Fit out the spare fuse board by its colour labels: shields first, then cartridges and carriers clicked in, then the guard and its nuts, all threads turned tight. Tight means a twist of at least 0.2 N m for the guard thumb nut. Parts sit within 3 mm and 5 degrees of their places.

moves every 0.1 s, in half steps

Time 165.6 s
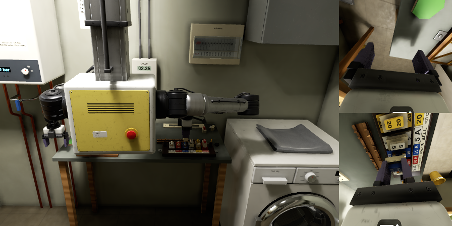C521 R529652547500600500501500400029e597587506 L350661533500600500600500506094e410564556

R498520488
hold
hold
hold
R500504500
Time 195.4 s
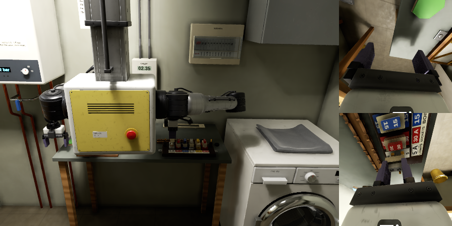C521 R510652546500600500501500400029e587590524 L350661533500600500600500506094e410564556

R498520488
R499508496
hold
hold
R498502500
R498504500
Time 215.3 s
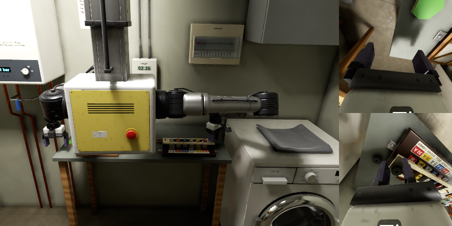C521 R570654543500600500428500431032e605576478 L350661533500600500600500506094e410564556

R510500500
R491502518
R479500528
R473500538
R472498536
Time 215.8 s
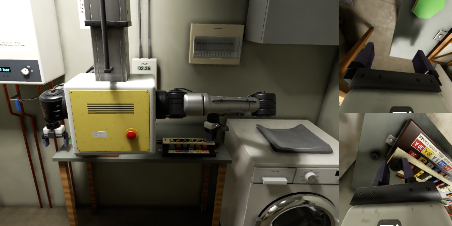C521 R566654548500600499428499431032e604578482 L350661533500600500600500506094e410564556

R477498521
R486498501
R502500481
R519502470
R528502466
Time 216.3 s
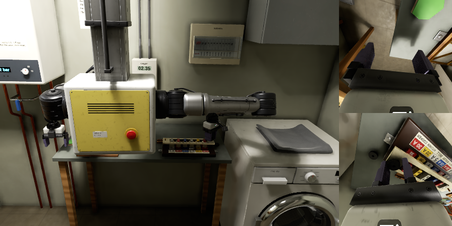C521 R565654547500600500428500431032e604578482 L350661533500600500600500506094e410564556

R528500466
R523500483
R515500503
R498500521
R479500530
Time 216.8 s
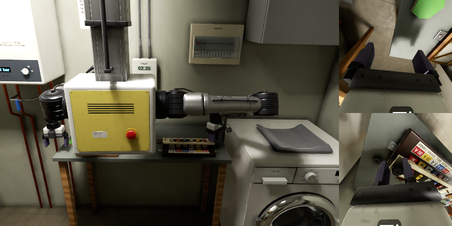C521 R570654544500600499428499431033e605576478 L350661533500600500600500506094e410564556

R472500536
R472500536
R477500519
R486498501
R502500481
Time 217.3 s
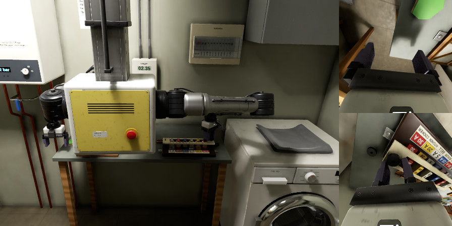C521 R563654549500600500428500431032e604579485 L350661533500600500600500506094e410564556

R519500470
R528500466
R528502468
R523502483
R515500503
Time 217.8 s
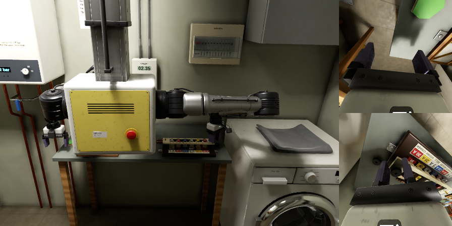C521 R569654543500600500428500431032e605575477 L350661533500600500600500506094e410564556

R498500521
R479500530
R473500538
R472500536
R477498519
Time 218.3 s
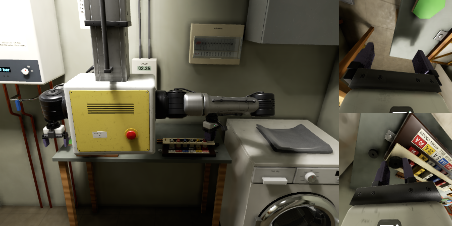C521 R564655549500600499428499431032e604579484 L350661533500600500600500506094e410564556

R486498501
R502500481
R521502470
R530500466
R528500468
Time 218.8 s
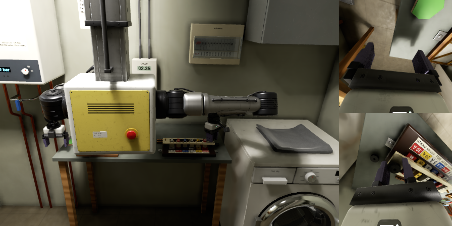C521 R568654544500600500428500431032e605577480 L350661533500600500600500506094e410564556

R524500485
R515502503
R496500521
R479500530
R473500538
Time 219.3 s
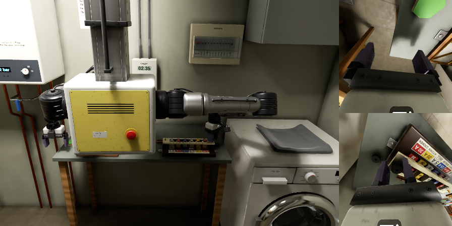C521 R567655546500600499428499431033e605577480 L350661533500600500600500506094e410564556

R472498536
R480498522
R489498508
hold
hold
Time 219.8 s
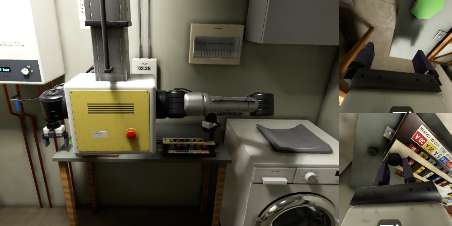C521 R564655550500600500428500431032e604579485 L350661533500600500600500506094e410564556

R500500498
hold
hold
R495500497
R495502493
R509502482
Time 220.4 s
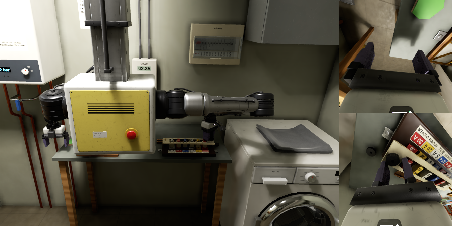C521 R563655549500600500428500431032e604579485 L350661533500600500600500506094e410564556

R523500473
R530500466
R528500468
R523500483
R515500503
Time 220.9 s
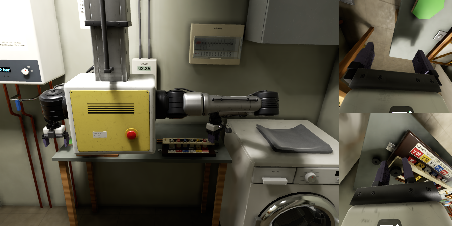C521 R570655543500600500428500431032e605575477 L350661533500600500600500506094e410564556

R496500521
R479500530
R473500538
R472500536
R477498519
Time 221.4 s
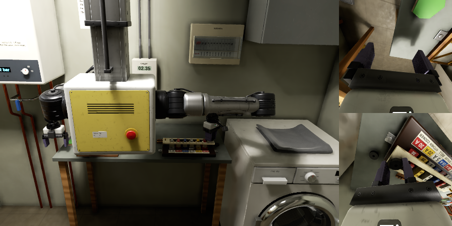C521 R565655549500600499428499431032e604579484 L350661533500600500600500506094e410564556

R485498499
R502500481
R521502472
R528502466
R528500468
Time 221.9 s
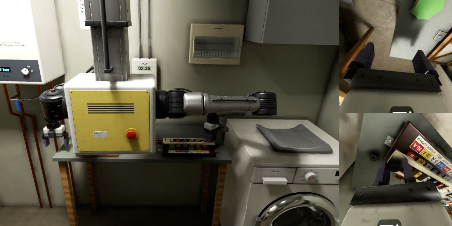C521 R567655545500600500428500431032e605577480 L350661533500600500600500506094e410564556

R523500483
R515502503
R498500521
R479500530
R473498538
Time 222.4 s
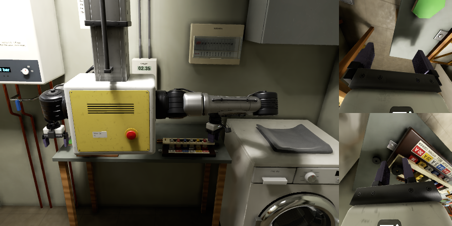C521 R569655545500600499428499431032e605577480 L350661533500600500600500506094e410564556

R472498536
R477498519
R486498501
R502500481
R519502470
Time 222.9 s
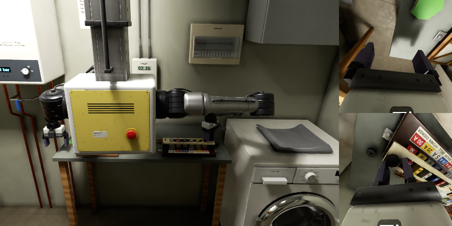C521 R563655549500600500428500431032e604578484 L350661534500600500600500506094e410564556

R528502466
R528500468
R523500483
R515500503
R498500521
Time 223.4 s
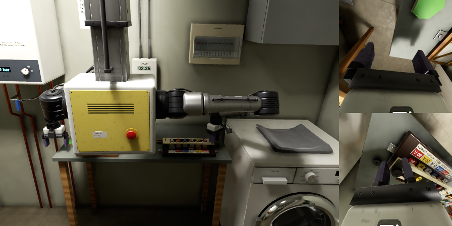C521 R570655543500600500428500431032e605575478 L350661533500600500600500506094e410564556

R479500530
R472500536
R472500536
R477498519
R486498501
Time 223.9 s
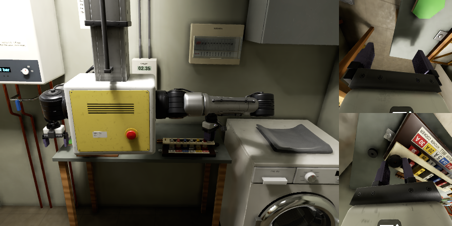C521 R564655550500600499428499431032e604579485 L350661533500600500600500506094e410564556

R502500481
R521502470
R528500466
R528500466
R521500480e501496475 Le500500502
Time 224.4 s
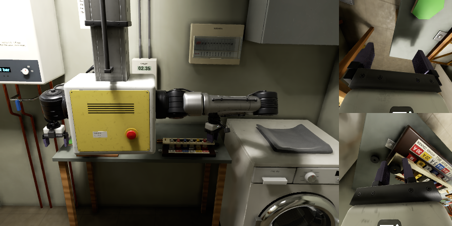C521 R568655544500600500428500431032e605575478 L350661533500600500600500506094e410564556

R513502493
R505500503
hold
hold
hold
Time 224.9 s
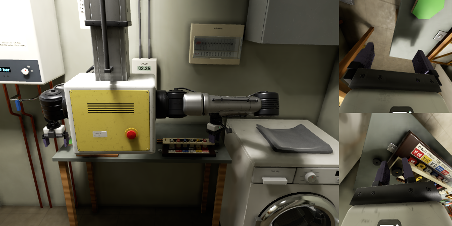C521 R570655543500600500428500431032e605576477 L350661533500600500600500506094e410564556

R505500503
R503500507
R491500518
R479500530
R471498538
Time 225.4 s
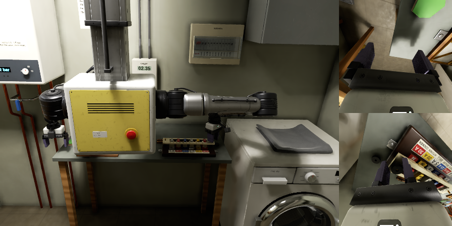C521 R568655546500600499428499431033e604577480 L350662533500600500600500506094e410564556

R470498536
R476498521
R484500501
R502500481
R519500470
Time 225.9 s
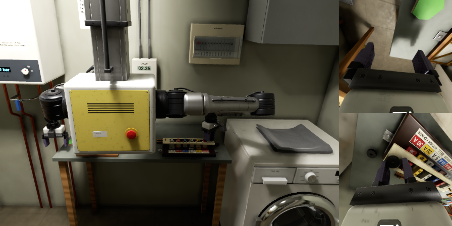C521 R564655548500600500428500431032e604578484 L350661533500600500600500506094e410564556

R528500466
R530502466
R523502479
R511500496
hold
